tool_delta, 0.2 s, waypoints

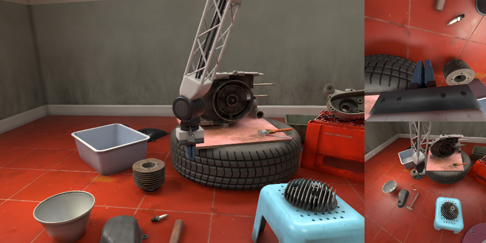R 17 415 1005, 0 100 0, -98 0 -22, 4. Camera 643, -1 27 96, 100 3 0

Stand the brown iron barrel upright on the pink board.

R457531508499498488503
